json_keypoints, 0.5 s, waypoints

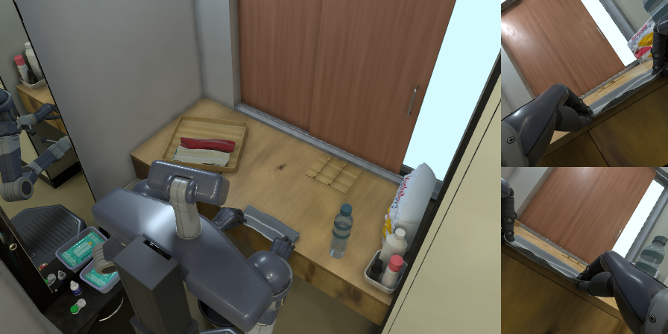R 431 -36 812, 74 19 -64, 64 7 77, 0, tips 17 41 126, 24 51 126, 4 51 127, -12 46 120, -28 49 109. L 427 153 813, 74 -19 -65, -65 7 -76, 0, tips 14 -39 126, 24 -50 126, 3 -51 126, -13 -47 122, -28 -49 109. Base. Camera -413 -544 2235, 55 43 -72, 60 -80 -1
{"right": {"points": [341.4, -59.5, 888.2, 424.4, -36.8, 803.9, 437.2, -35.5, 819.2], "thumb": [16.5, 40.7, 126.0], "index": [24.5, 51.1, 125.9], "middle": [3.7, 50.9, 127.0], "ring": [-11.7, 46.3, 120.4], "little": [-27.5, 49.2, 108.8]}, "left": {"points": [338.2, 175.8, 890.4, 420.4, 154.0, 805.2, 433.4, 152.6, 820.4], "thumb": [14.3, -38.9, 125.6], "index": [24.2, -49.7, 125.5], "middle": [3.1, -51.5, 126.3], "ring": [-12.9, -47.3, 122.2], "little": [-27.7, -49.3, 109.4]}, "base": [0.0, 0.0, 0.000]}

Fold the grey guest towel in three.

{"right": {"points": [357.1, -59.0, 933.8, 439.2, -37.4, 848.4, 452.2, -36.2, 863.6], "thumb": [18.7, 71.0, 112.2], "index": [19.2, 35.2, 119.2], "middle": [4.8, 40.5, 121.6], "ring": [-11.7, 46.1, 120.3], "little": [-27.0, 49.4, 108.7]}, "left": {"points": [355.1, 175.4, 935.5, 436.0, 153.5, 849.1, 449.2, 152.2, 864.1], "thumb": [18.3, -70.0, 112.3], "index": [19.0, -34.2, 118.9], "middle": [4.5, -41.5, 121.3], "ring": [-12.8, -47.3, 122.0], "little": [-27.8, -49.5, 109.3]}}
